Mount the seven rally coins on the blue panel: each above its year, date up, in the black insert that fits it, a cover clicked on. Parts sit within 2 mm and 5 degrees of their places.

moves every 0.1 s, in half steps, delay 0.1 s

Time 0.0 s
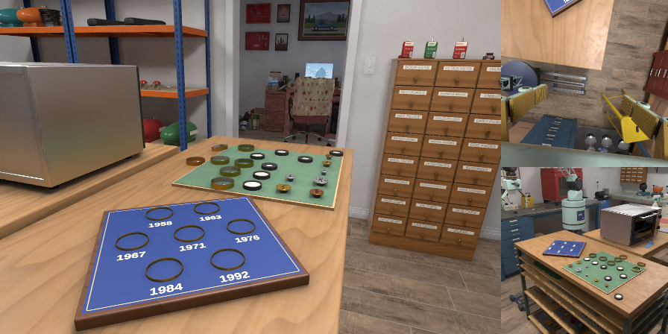C518 R478500239500600500595500469176e380351248

hold
R501500503
R501500507
R503500524
R505500546
R506500572
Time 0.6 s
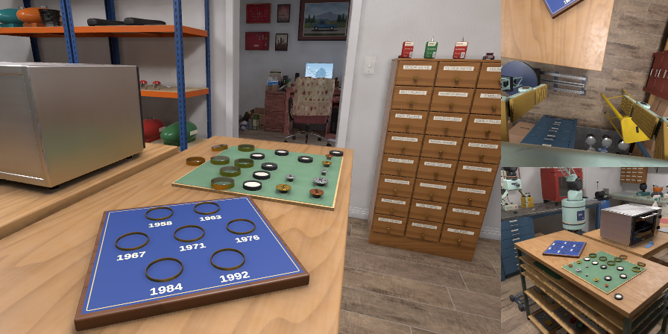C518 R478500241500600500595500469176e380351249

R508500598
R510500615
R512500625500502500500
R511500627
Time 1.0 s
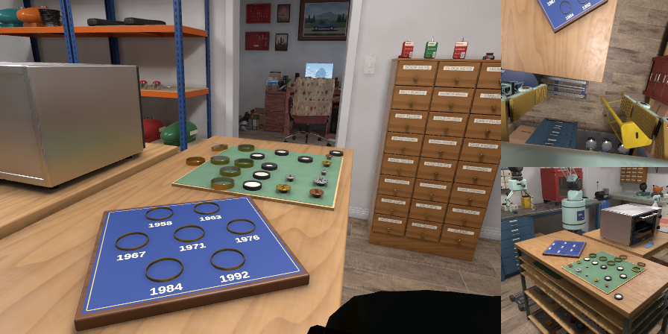C518 R479500259500600499595500469176e381351259

R508500627
R509500626
R512502625
R511502627
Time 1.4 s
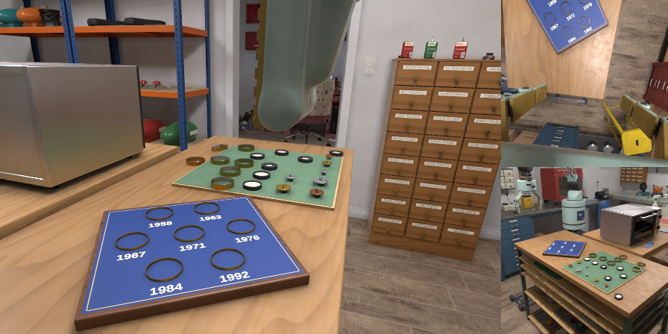C518 R482500288500600499595500468176e382355277

R511500627503502499500
R511500627
R512502625
R512502625
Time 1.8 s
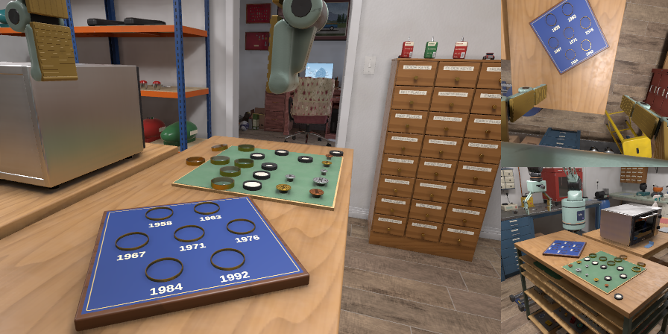C518 R483500311500600498594500467176e384358288

R512500625
R511502627
R511500627
R511500627504502497500
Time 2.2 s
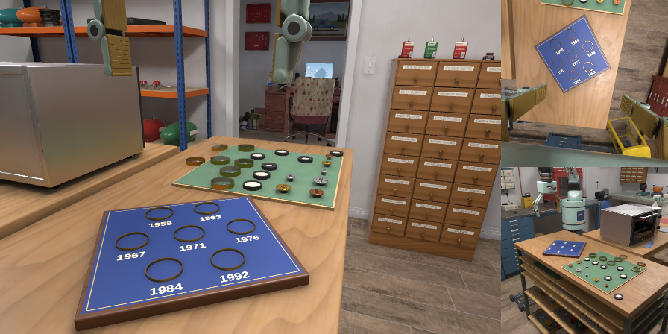C518 R486500337499600498594500467176e386366302

R512502625
R512508625
R512518625503500499500
R511530618
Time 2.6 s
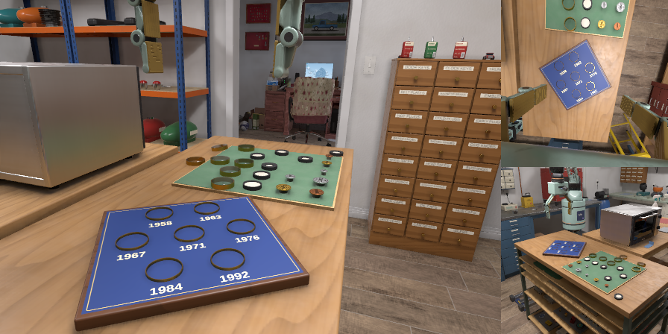C518 R488501367500600499594500466176e388380321

R509544605
R507552579
R505552553
R505544528
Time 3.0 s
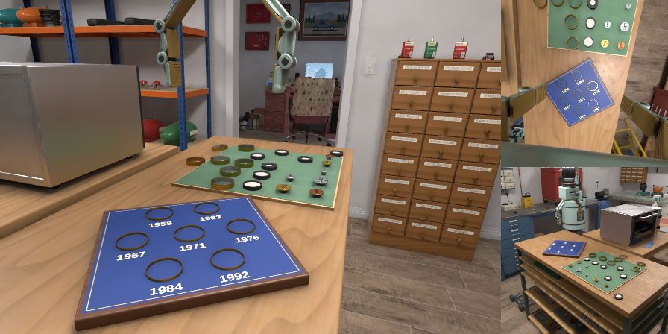C518 R489508385499600498594500466176e391392330

R503534511
R502520501
hold
R501500498503502499500
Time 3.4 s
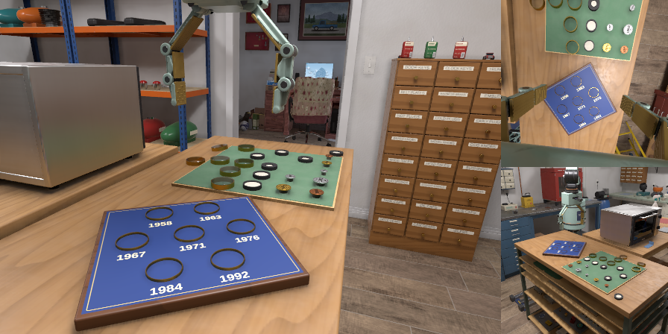C518 R490516389500600499594500466176e392397333

hold
hold
R500500500
R497500501
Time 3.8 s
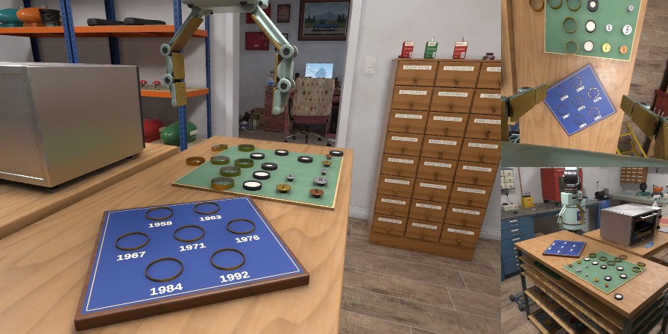C518 R490516389500600500594500465176e392396332

B500499500
hold
R497500501 B500498500
R495500502 B500498500
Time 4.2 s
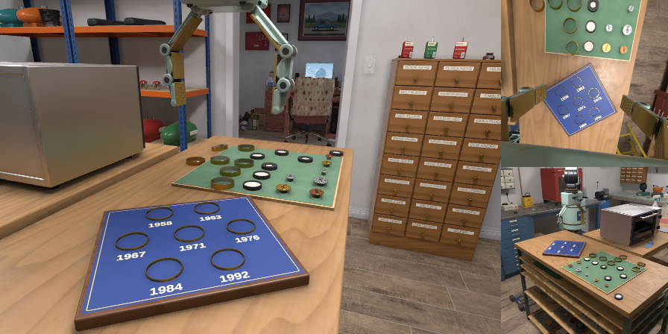C518 R490516389500600500594500465176e392396332

R494500503 B500497500
R495502502 B500497500
R494502503 B500496500
R492500502 B500496500
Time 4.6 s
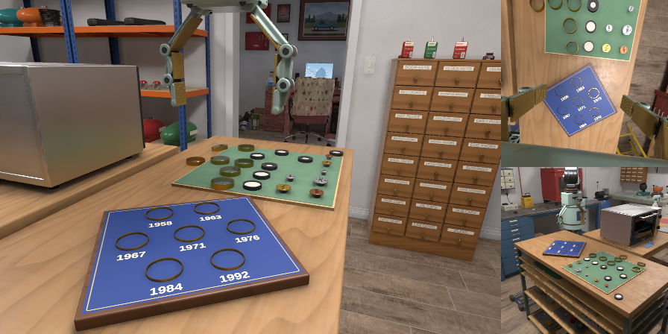C518 R490516389500600500594500465176e393395332

R491498504 B500495500
R490500501 B500495500
R489500503 B500495500
R489500503 B500495500
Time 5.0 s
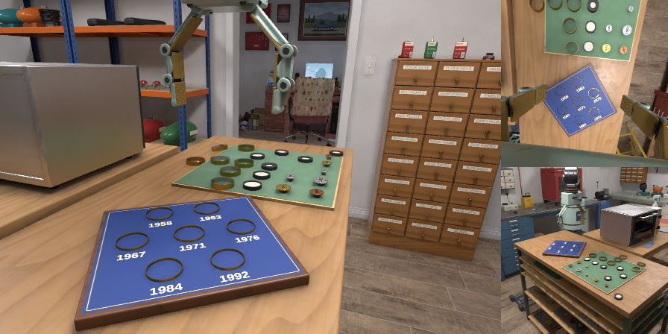C518 R490516389500600500594500465176e393393332

R488498505 B500494500
R488500505 B500493500
R486500504 B500492500
R485500503 B500492500
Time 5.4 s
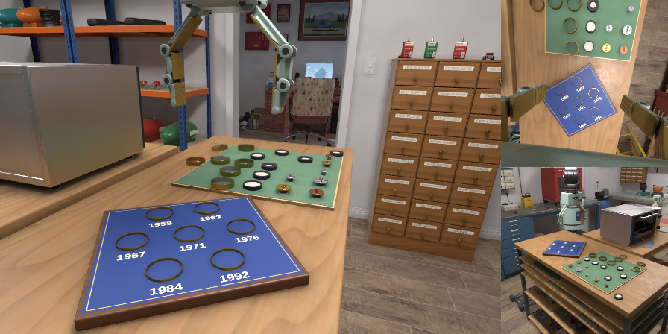C518 R490516389500600500594500465176e394391331

R484500505 B500492500
R485500506 B500492500
R484500505 B500492500
R484500505 B500491500
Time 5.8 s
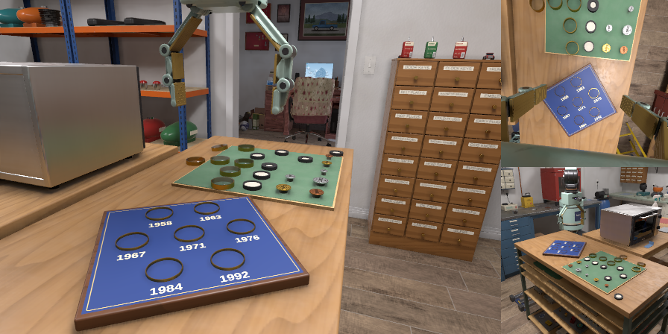C518 R489516389500600500594500465176e396388331

R481498506 B500491500
R480500507 B500490500
R478500506 B500490500
R480500507 B500489500
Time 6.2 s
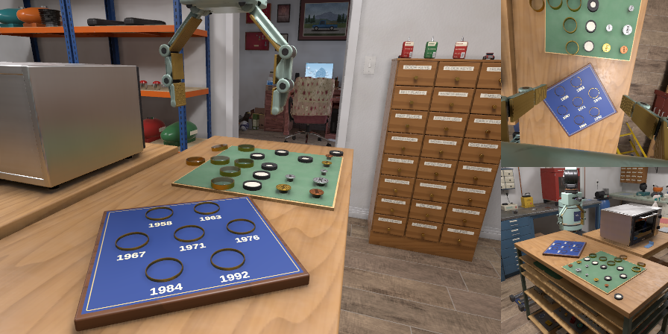C518 R489516389500600500594500465176e397386330

R479500509 B500489500
R477500508 B500488500
R477500508 B500488499
R478500506 B500488500
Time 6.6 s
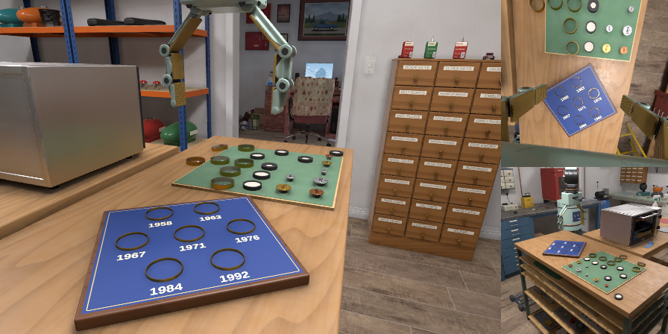C518 R489516389500600500594500465176e399383330

R477498508 B500488500
R473498508 B500487500
R473500508 B500487500
R475500509 B500487500
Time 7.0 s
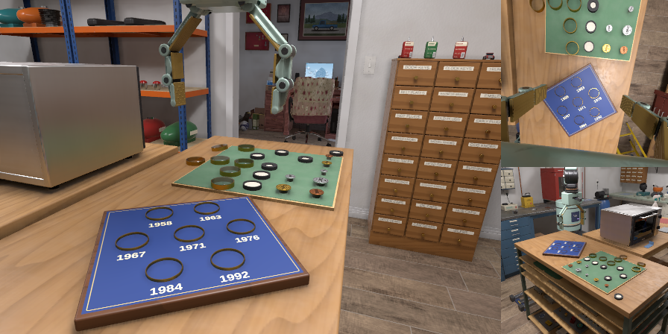C518 R489516389500600500594500465176e401380329

R475500509 B500486500
R475498509 B500486500
R473500508 B499485500
R470500509 B499485500
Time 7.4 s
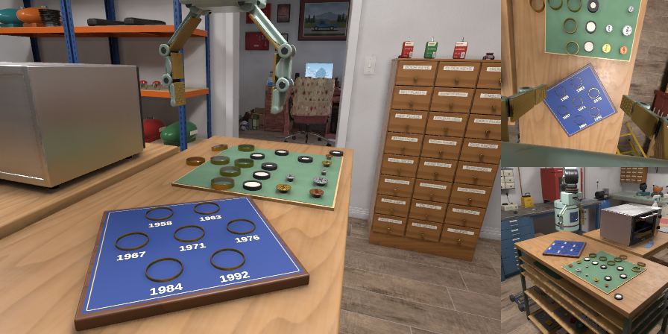C518 R489516389500600500594500465176e403377329

R470500509 B500485500
R471502511 B501485499
R468500512 B500485500
R469498511 B500484500
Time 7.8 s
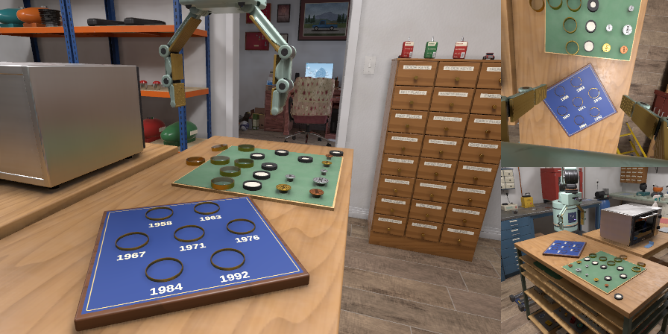C518 R489516389500600500594500465176e406374328

R470498509 B500484500
R471500511 B500484500
R467500510 B500484500
R466498511 B500483500
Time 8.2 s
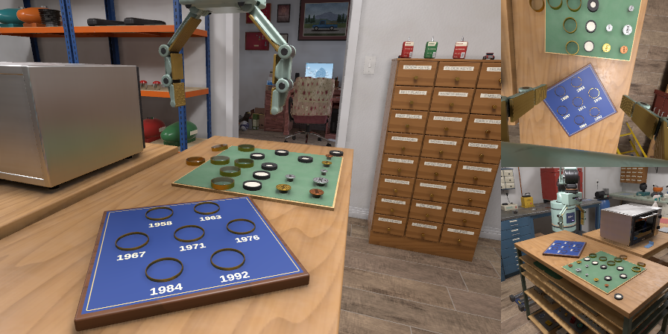C518 R489516389500600500594500465176e409370327

R466502511 B500483500
R469500511 B500483500
R466500511 B500483500
R465500510 B500482500
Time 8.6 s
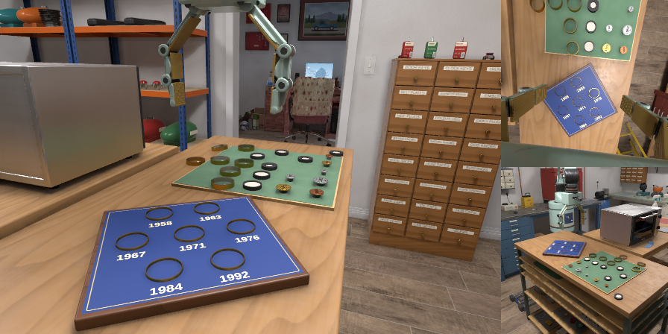C518 R489516389500600500594500465176e412367326

R466500511 B500482499
R466500511 B500482499
R466498511 B500482500
R465498510 B500482500
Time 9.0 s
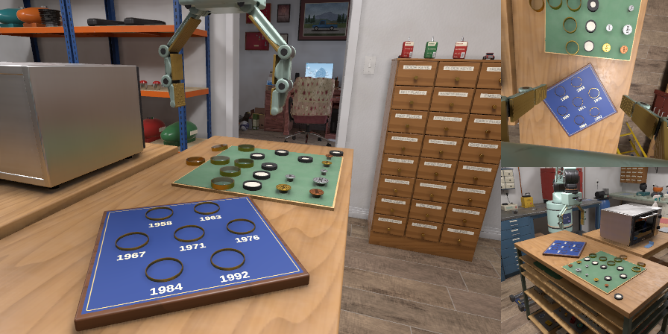C518 R489516389500600500594500465176e414365325

R464502512 B500482500
R466500513 B500482500
R464500512 B500482500
R464498512 B500482500
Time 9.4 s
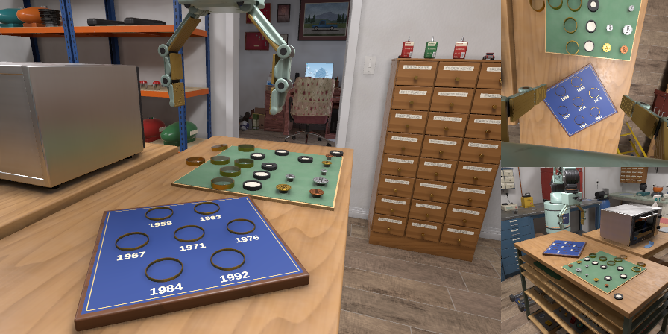C518 R489516389500600500594500465176e417363324

R464500512 B500481500
R464500512 B500481500
R466500511 B500481500
R464500512 B500481500
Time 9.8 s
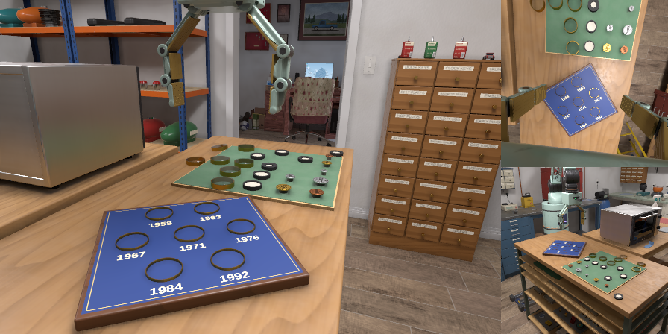C518 R489516389501600500594500465176e420360323

R464500512 B500481500
R463500514 B499481500
R464500512 B499481500
R463498509 B500481500
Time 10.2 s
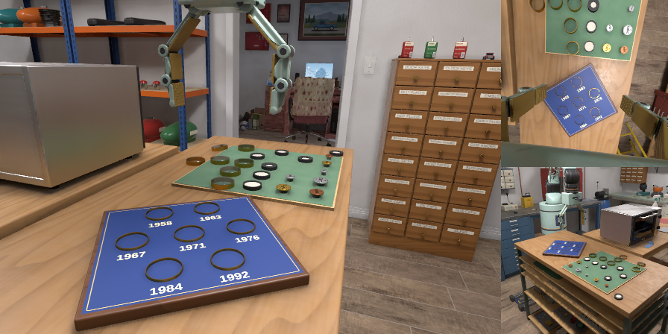C518 R488516389500600500594500465176e424358322

R465500515 B501481500
R464500512 B500481500
R464500512 B500481499
R463500509 B500482499
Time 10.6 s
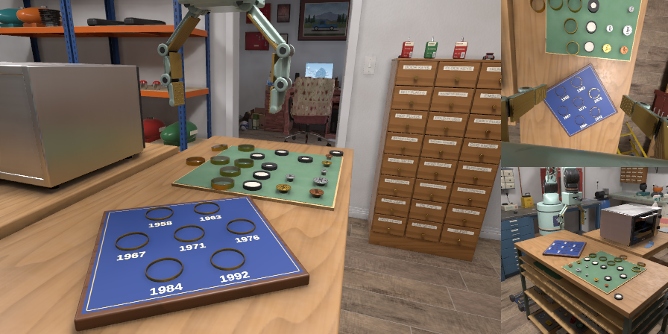C518 R488516389500600500594500465176e428356321

R463500514 B500482500
R462500511 B500481500
R466500513 B500481500
R466500511 B500481500
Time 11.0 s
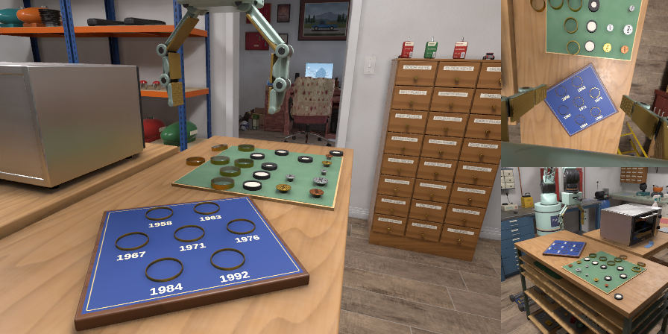C518 R488516389501600500594500465176e431354320

R464498512 B500482500
R464500512 B500482500
R465502510 B500482500
R464500512 B500481500
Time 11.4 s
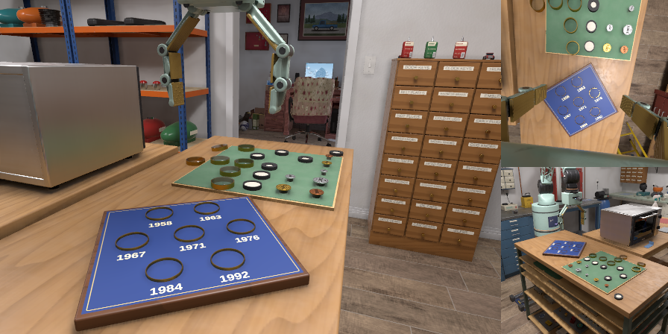C518 R488516389500600500594500465176e434352319

R466500513 B500481500
R466500511 B500482500
R466502511 B500482500
R465500510 B500483500
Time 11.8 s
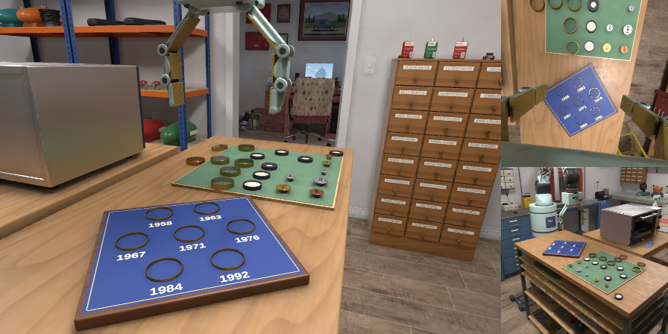C518 R488516389500600500594500465176e437351318

R466498511 B500483500
R466498511 B500483500
R466498511 B500482500
R468500512 B500483500
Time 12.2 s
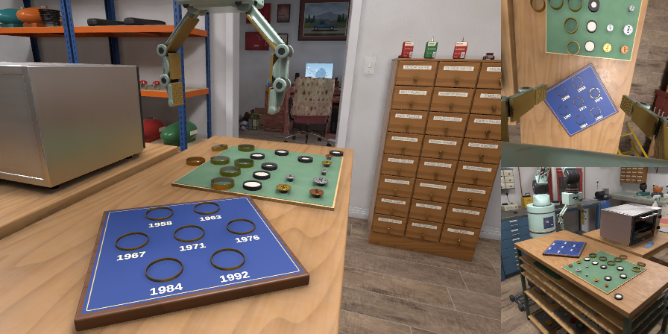C518 R488516389500600500594500465176e439350318

R469500511 B500483500
R467500510 B500484499
R467500510 B500484499
R469500511 B500484500
